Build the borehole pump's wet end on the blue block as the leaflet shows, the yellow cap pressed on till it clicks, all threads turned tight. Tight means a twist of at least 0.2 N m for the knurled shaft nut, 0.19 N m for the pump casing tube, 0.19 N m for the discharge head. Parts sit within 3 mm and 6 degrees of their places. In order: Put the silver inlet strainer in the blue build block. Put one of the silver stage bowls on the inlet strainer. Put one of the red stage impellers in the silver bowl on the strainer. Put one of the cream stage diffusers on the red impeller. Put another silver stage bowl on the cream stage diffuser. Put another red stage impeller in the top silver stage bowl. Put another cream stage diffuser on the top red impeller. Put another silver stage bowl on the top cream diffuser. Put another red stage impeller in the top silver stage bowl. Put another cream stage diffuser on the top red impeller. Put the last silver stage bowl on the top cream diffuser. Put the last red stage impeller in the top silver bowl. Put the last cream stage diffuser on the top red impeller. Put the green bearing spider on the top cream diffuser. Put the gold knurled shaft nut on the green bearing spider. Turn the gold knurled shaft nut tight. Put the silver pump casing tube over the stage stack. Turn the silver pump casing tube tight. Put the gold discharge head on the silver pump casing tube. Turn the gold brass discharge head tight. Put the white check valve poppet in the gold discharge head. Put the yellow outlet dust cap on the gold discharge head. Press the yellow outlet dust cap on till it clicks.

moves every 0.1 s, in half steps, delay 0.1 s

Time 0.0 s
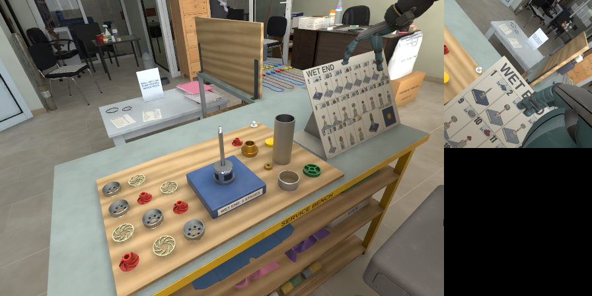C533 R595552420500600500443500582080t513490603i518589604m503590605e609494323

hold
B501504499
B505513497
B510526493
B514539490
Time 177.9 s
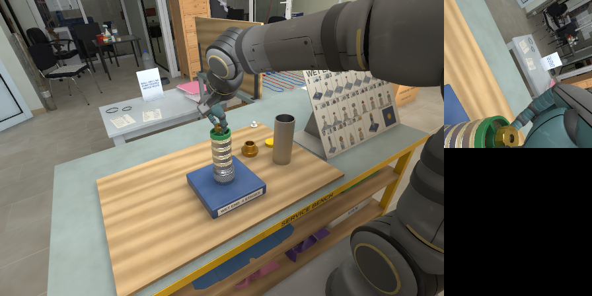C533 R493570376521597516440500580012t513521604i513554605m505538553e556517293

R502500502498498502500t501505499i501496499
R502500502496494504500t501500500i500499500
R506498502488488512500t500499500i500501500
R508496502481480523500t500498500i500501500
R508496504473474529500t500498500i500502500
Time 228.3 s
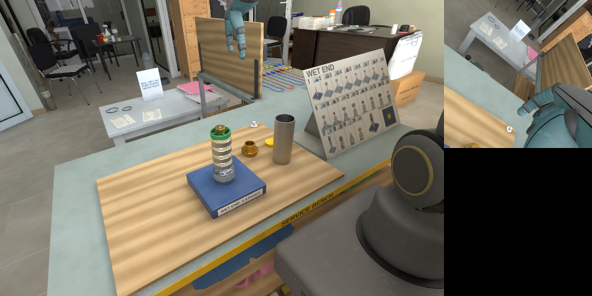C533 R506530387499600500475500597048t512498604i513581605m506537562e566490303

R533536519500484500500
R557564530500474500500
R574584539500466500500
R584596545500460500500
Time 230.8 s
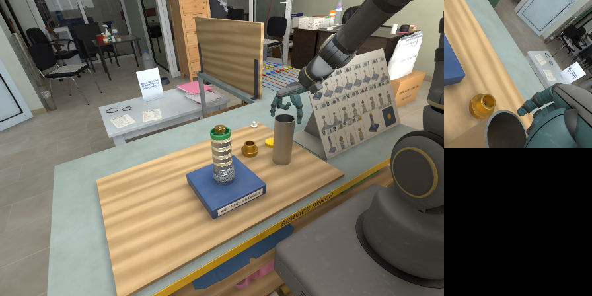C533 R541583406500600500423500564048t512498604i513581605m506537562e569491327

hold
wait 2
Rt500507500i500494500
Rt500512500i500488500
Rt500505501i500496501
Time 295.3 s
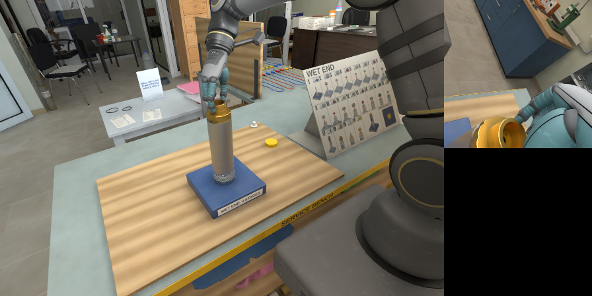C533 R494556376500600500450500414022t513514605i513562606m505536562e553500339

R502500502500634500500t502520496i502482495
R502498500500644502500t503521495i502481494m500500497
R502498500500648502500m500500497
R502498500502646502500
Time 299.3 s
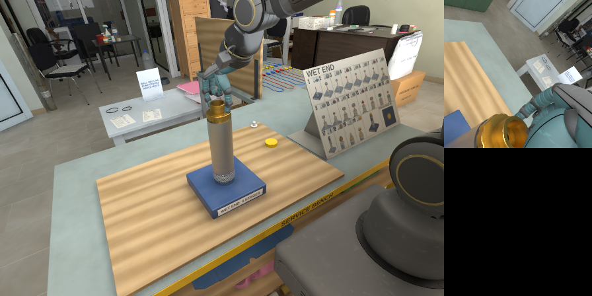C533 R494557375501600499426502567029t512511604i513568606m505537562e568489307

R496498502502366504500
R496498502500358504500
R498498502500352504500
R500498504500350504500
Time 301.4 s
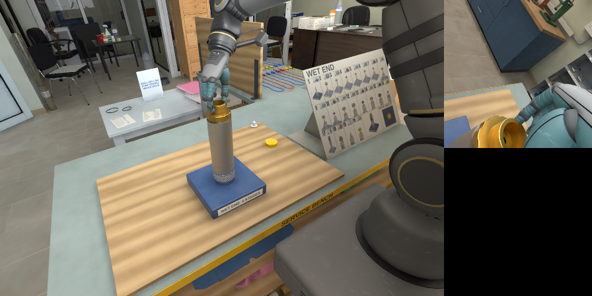C533 R494556376500600500441500419022t512514604i513562605m505537562e554498338

R502500502500644502500
R502498500500648502500t502512498i501490498m500500497
R502498500500646502500t503514498i502488498m500500497
R502498500500638500500t503515497i502486497
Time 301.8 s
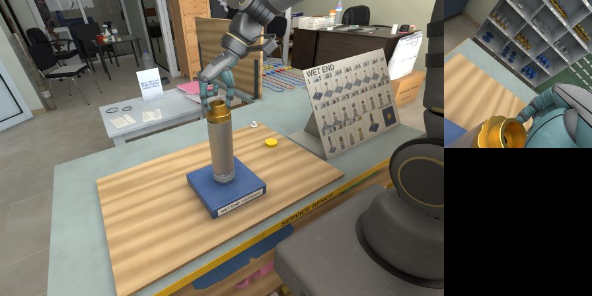C533 R494557376501600500402501482020t511516604i513561605m506537559e563491322

R502500500502626500500t504516497i502483496m500500497
R502500500502618500500t504517496i502480495
R500500500502612500500m500500498
R500500500502610500500i502481495m500500498
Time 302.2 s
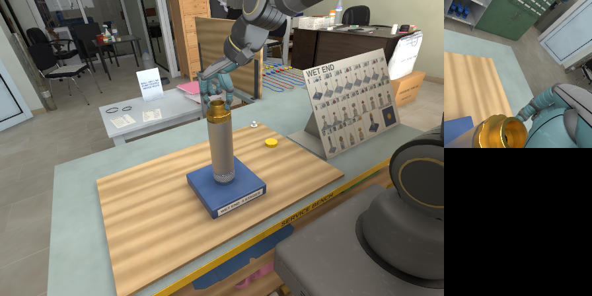C533 R494557376501600499415501553018t512518604i513562605m506537556e569489309

R500500500502614500500m500500498
R500500500502620500500
R500500502504630500500
R500498502504638500500
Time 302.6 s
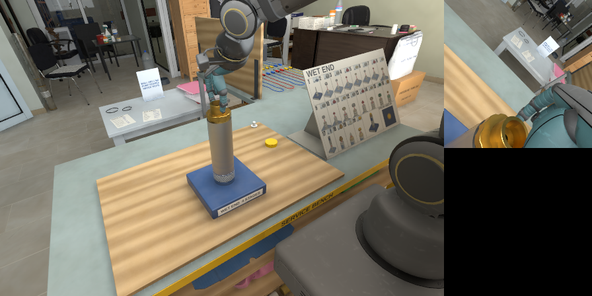C533 R494557375501600498462502593018t512519604i513563605m506537554e567489307

R500498502504644498500e439524629
R500498502504648498500
R500498502502650498500
R500498502502652498500
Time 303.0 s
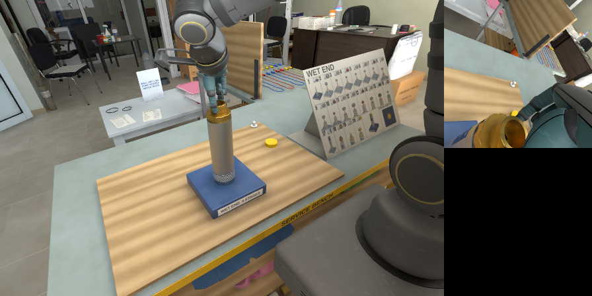C533 R494557375499600499538501593018t513519604i513562605m506537553e559492323

R502500502500630496500i502479494m500501499
R502500500500586496500
hold
hold
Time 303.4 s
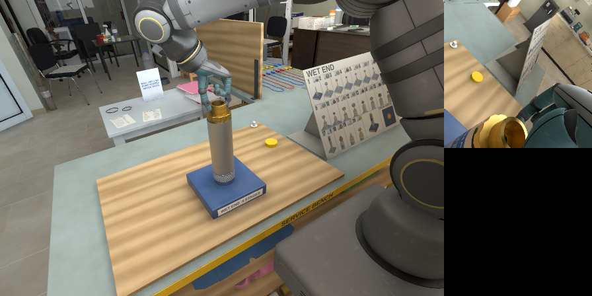C533 R494557376499600500590501544019t513518604i513562605m506538553e546501337

hold
hold
R500498500500496500500t501513497i502484496
R500498500500490500500t500505499i500494499
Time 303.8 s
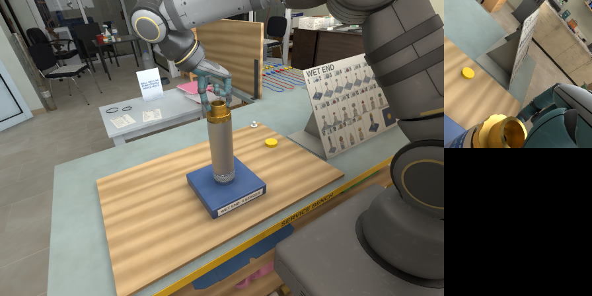C533 R494557376500600500592500538019t514518604i513561605m506538553e545502338

R500498500500478500500t500499500i500501500
R500498500500460500500t500499500i500501500
R502498500500424500500t500498500i501501500
R502498502500390500500t500497500i501501500e572450441
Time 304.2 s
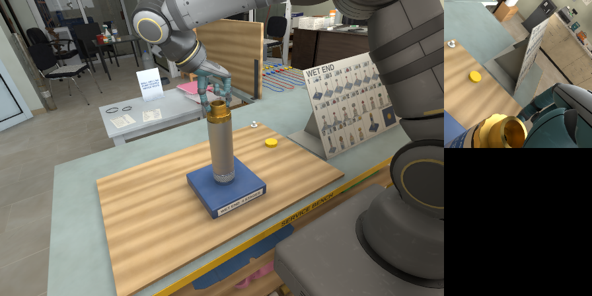C533 R494557375500600500586500551021t514516604i512564605m506538553e546501337

R502498502500366500500t499494500i500504500m500500501
R502500500500356500500i500504500m500499505
R502500498500352500500i500503500
R502502498500352500500m500500505
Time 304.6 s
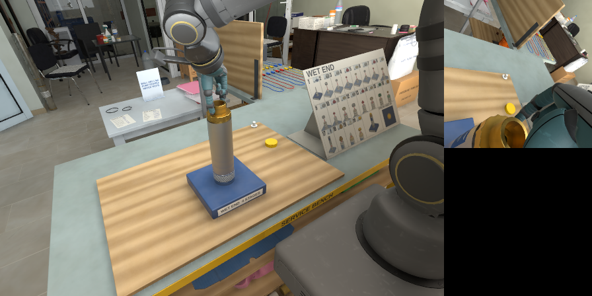C533 R494557375500600499531501595028t513511604i512568605m506537555e558492325

R502500502502360500500m500500505
R500496504504372502500m500500505
R500494506504382504500i500499500
R500492506502386504500
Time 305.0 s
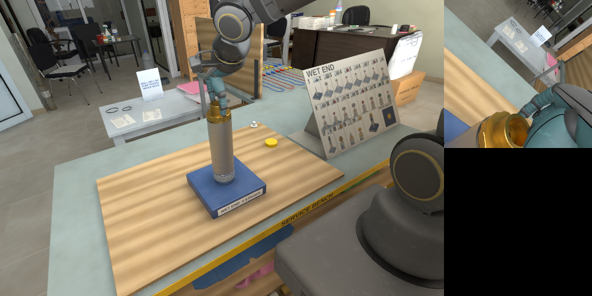C533 R494557375502600498456502590029t513510604i513569605m506537561e566489306

R500494508502388504500
R498496506502382502500
R498498504502374502500
R496498504500366504500
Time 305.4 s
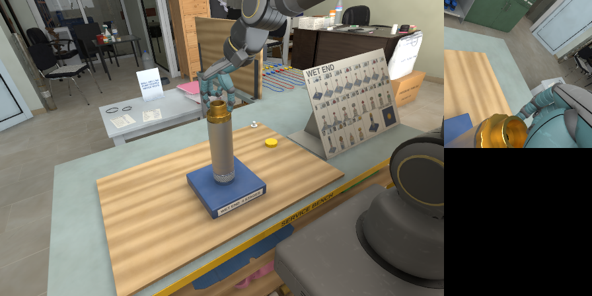C533 R494557375502600499412502547029t513510604i513568605m506537562e568489308

R496498502500358504500
R498498502500352504500
R500498502500350504500
R500500502498350502500
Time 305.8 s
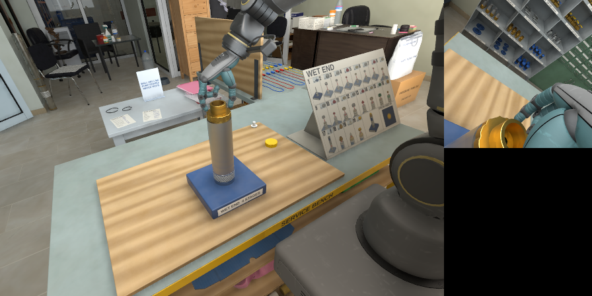C533 R494556375501600501404501471029t513510604i513568605m506537562e563491322

R502500502498350502500
R502500502498376500500
R502500502498420500500
hold
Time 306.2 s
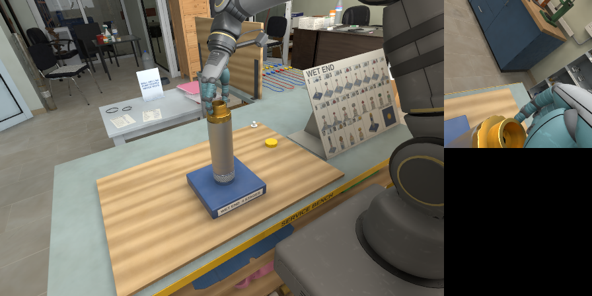C533 R494557376500600500452500412029t513510604i513568605m506537562e554499339

hold
hold
hold
R502498502500502500500t500503500i500497500
R502498502500504500500t500505500i500495500
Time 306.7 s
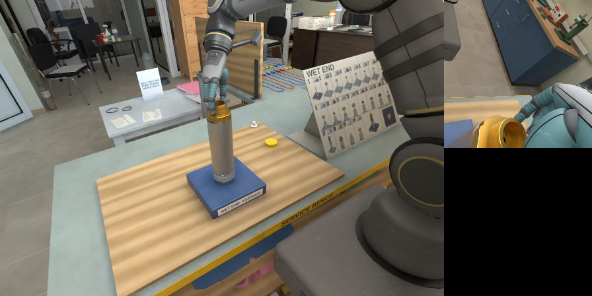C533 R494557376500600500461500408029t513510604i513568605m506537562e552501342

R502500502500508500500t500505500i500495500
R502500502500512500500t500504500i500495500
R502500500500524500500t500504500i500495500
R502500500500542500500t500499500i500499500
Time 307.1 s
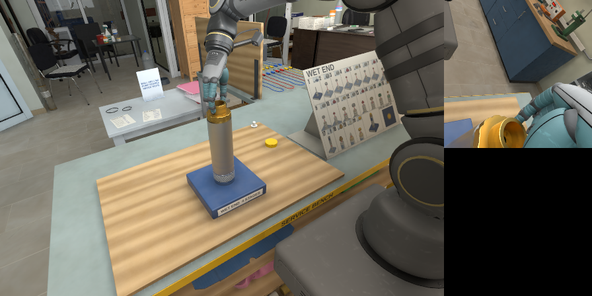C533 R494557376500600500456500410022t513515604i513563605m506537562e552501342

R502498500500576500500t500506499i501493499m500500499
R500498500500610500500t501514497i502487497m500500497
R502498500500634500500t501519496i502482495
R502498502500644500500t503518496m500500497
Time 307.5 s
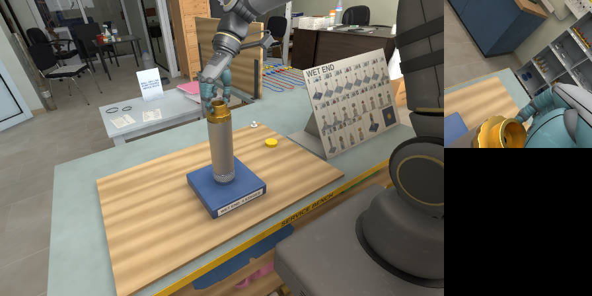C533 R494557376501600500423500437020t512516604i513560605m506537560e557496335

R502498502502646500500t503520495i502482495m500500497
R502498502502646502500t504519496
R502498502502638502500m500500497
R504498500502628502500
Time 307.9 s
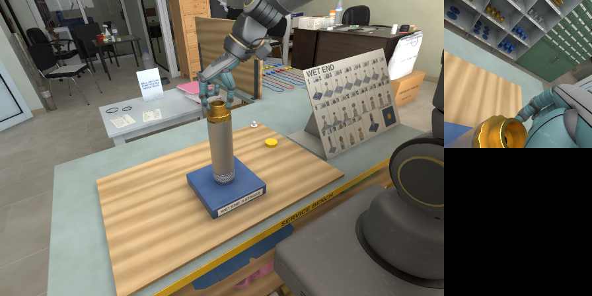C533 R494557376501600500401501513019t511517604i514561605m506537557e565490318

R502498500502618502500
R502498500502612502500m500500498
R500500500502610500500
R500500500500614500500
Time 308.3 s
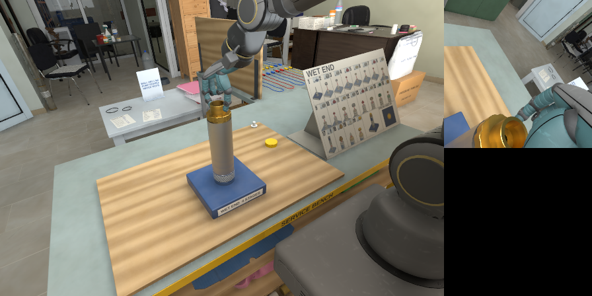C533 R494557376500600499430501571018t512518604i514562605m506537555e569489307

R500500500502620498500i501480495m500501498
R500498502502628500500
R500498502504638500500
R500496504504646500500
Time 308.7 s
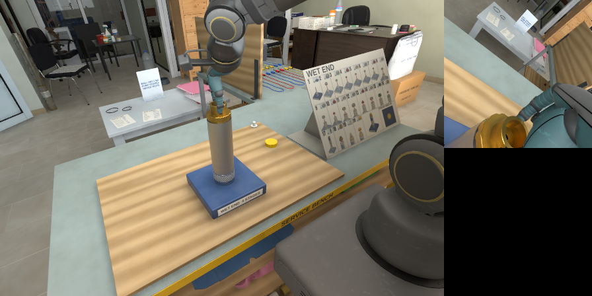C533 R494557375500600498488502599018t513519604i512563605m506538553e565489309

R502498504504650498500e428542639
R502498502502650498500
R502498502502650496500
R502498500502628496500
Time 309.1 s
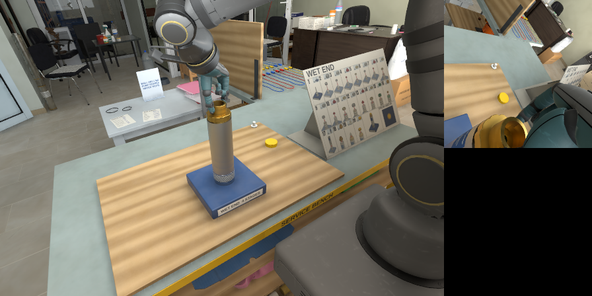C533 R494557376498600499565502576019t513518604i512562605m506538553e555494329

R502500500502584496500
R502500500500542496500
R502498500
hold
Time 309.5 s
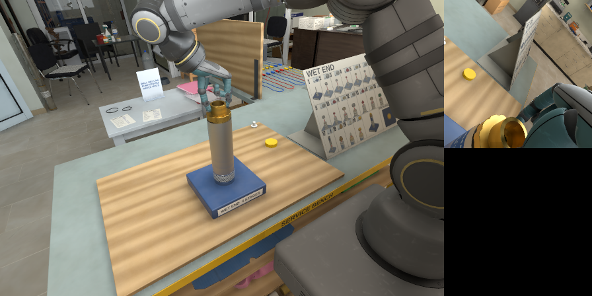C533 R494557376500600500592500539019t514518604i512561605m506538553e545502338

hold
R502498500500496500500t501514497i503484496
R502498500500490502500t500505499i501494499
R502498500500476502500t500499500i500501500
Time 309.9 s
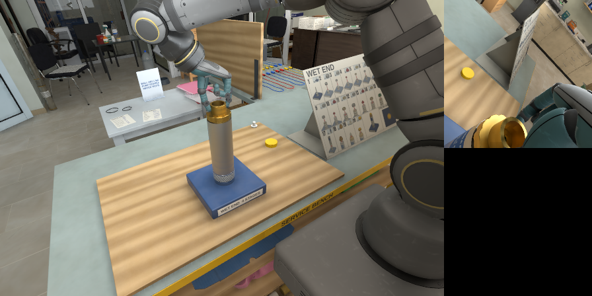C533 R494557376501600500592500539019t514518604i513561605m506538553e544502339

R502498500500458500500i499501500
R500498502500424500500t499498500i499502500e547466466
R500498502500392500500t499498500i500502500
R502498500500366500500t499494500i500504500m500500501
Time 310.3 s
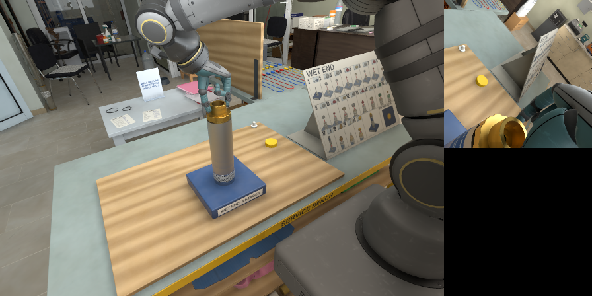C533 R494557376500600499578500562023t514515605i511564605m506538553e548499336

R502500500500356500500i501505500m500499504
R504500498500352500500t499496500i501503500m500498506
R502502500500352500500m500499506
R502500502502362502500m500500505
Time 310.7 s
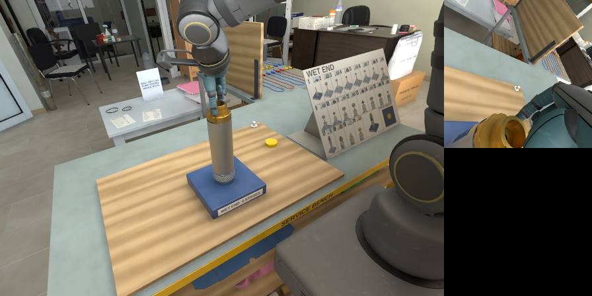C533 R494557375501600498511502599029t513510605i512569605m506536557e561491320

R500496504502372504500m500500504
R500494506504382504500
R498492508504386504500
R500494508502388502500
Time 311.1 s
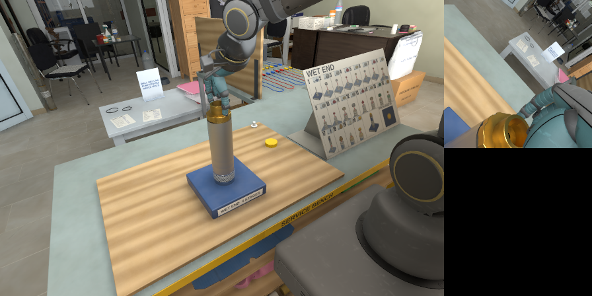C533 R494557375501600498443502582029t513510605i513569605m506536562e567489305

R500496506502382502500
R498498504500374502500
R496498502500364504500
R496498502500358504500
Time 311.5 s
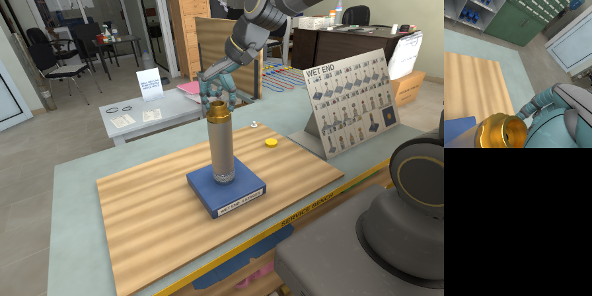C533 R495557375502600499405502531029t513510605i513569605m506536562e568489311

R498498502500352504500
R500498502500350504500
R500500502498350504500
R502500502498350502500
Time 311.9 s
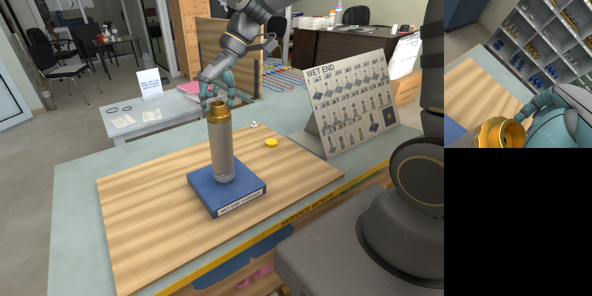C533 R494557375501600501412501452029t513510605i513569605m506536562e561492326

R502500502498376500500
R504500502498420500500
hold
hold
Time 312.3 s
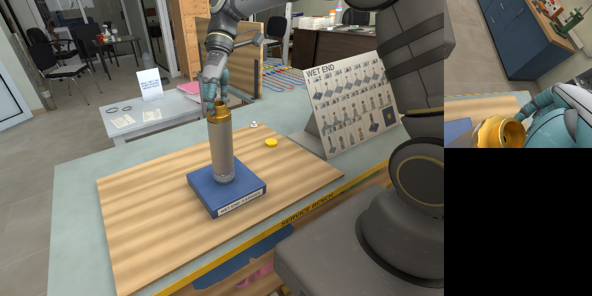C533 R494557376500600500458500409029t513510605i513569605m506536562e553501341

hold
hold
R500500502500502500500t500503500i500497500
R500500502500504500500t500505500i500495500
R500498502500508500500i500495500
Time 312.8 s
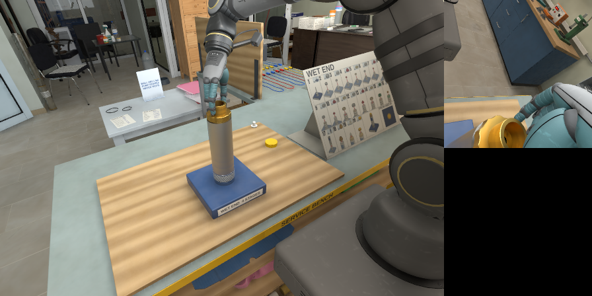C533 R494557376500600500460500408028t513511605i513567605m506536562e552501342

R500498502500512500500t500505500i500495500
R500498500500524500500t500504500i500495500
R500500500500542500500t500504500i500499500
R500500500502576500500t500504499i501496499
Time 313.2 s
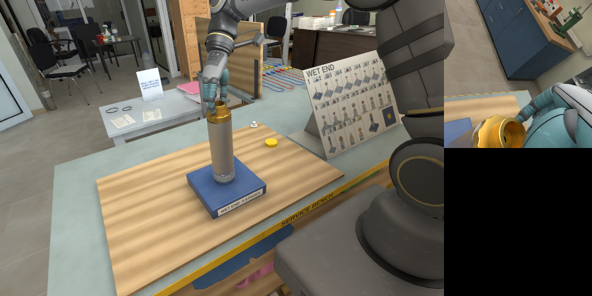C533 R494557376500600500453500412021t513515605i513562606m506536562e553501341

R502500500502610500500t501511498i501489498m500500498
R502498500500634500500t502518496i502483496m500500497
R502498500500644502500t503519496i502483496
R502498500500648502500t504521495i502482495m500500497
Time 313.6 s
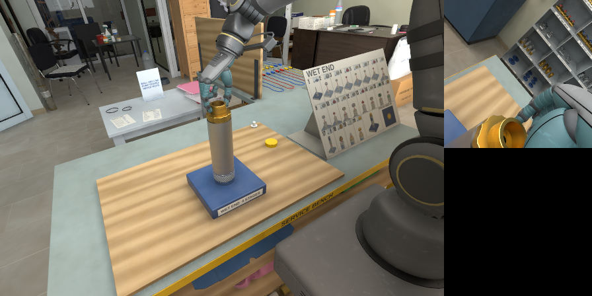C533 R494557376501600500412501453019t511516604i513560605m506536560e559494331

R504498500500646502500m500500497
R504498500500638502500
R502498500500628500500m500500497
R502498500500620502500
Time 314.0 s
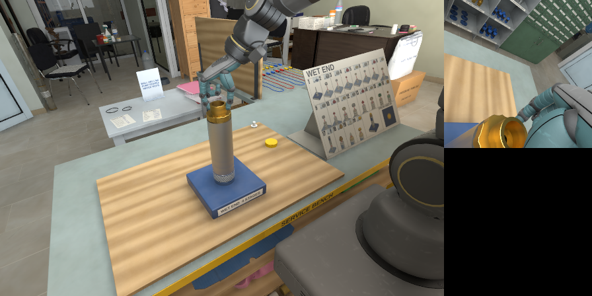C533 R494557376501600500405501530018t511518604i513561605m506536557e567490314

R500498500502614502500t505518496m500500498
R500498498502610500500
R498500498502614500500i502480495m500501498
R498500500502620498500
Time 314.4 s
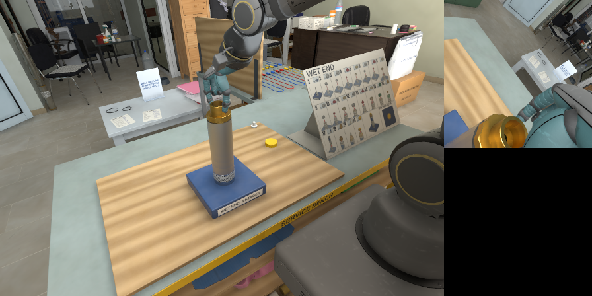C533 R494557376501600499441502581018t512519604i513562605m506536554e568489306

R498498502504630500500
R498498502504638500500
R498496502504644500500e443526632
R498496504504648500500
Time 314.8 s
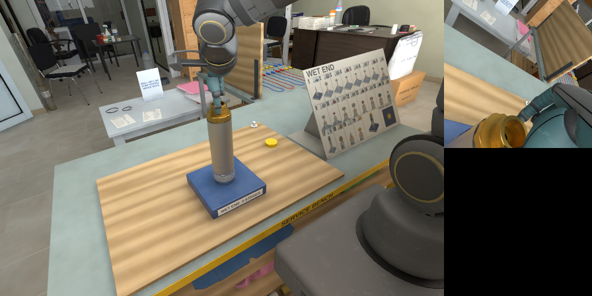C533 R494557375500600498508502600018t513519604i512562605m506537553e563490313

R498498504504650498500
R500498502502650498500
R500500502502630496500
R500498502500586496500
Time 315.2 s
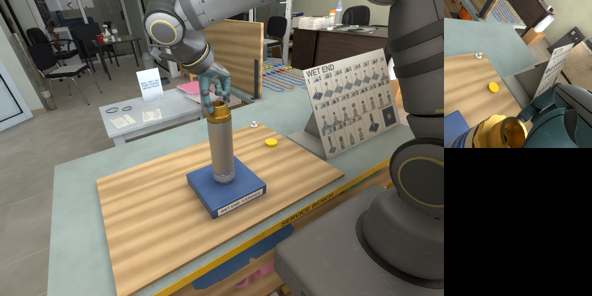C533 R494557376498600499579502562018t513518605i512562605m506537553e552497333

R500498502500544496500
hold
hold
hold
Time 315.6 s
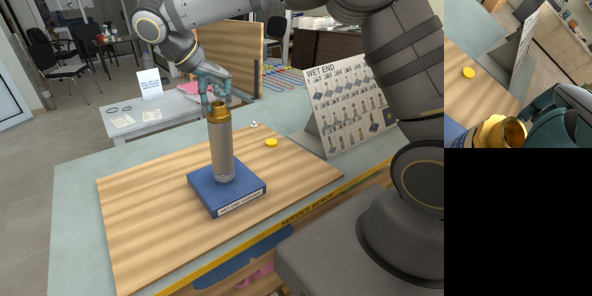C533 R494557376500600500592500538018t513518605i512562605m506537553e545502339

R500498502500496500500t502514496i502483496
R500498502500490500500t501506499i501494499
R500498502500476500500t500499500i500501500
R500498502500458500500t500499500
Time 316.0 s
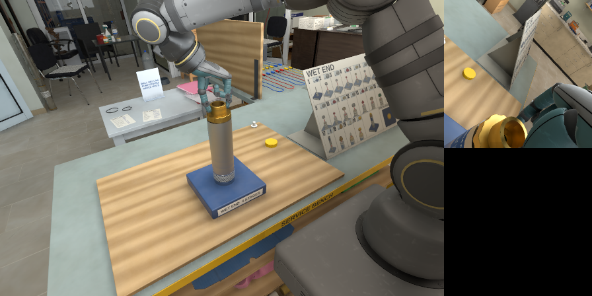C533 R494557376500600500591500541019t513518605i512562605m506537553e545502338

R502498502500424500500t500498500i500501500e547464468
R502498500500390500500t500498500i501502500
R502498500500366500500t500494500i501504500m500500501
R502498498500354498500t500493500i501505500m500499505
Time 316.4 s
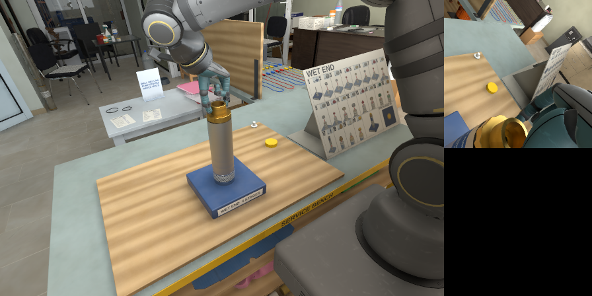C533 R494557376499600500566501575023t513515605i512565605m506537553e551497334

R502500498500352498500t499495500i500503500m500500505
R502502500500352500500t499498500i500501500m500500505
R502500502502362502500m500500505
R500496504502372504500t500501500
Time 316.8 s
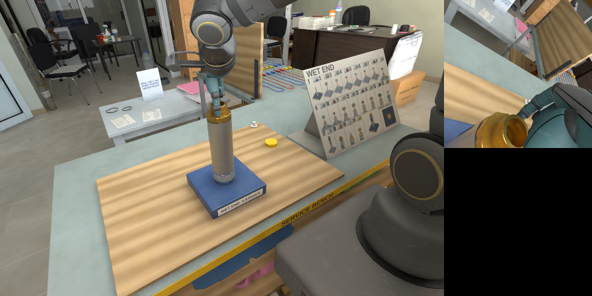C533 R494558375501600498490503599030t513510605i512569605m506537558e563490314

R500494506504382504500m500500503
R498494508504386504500
R500496508502388502500
R500496506502382502500
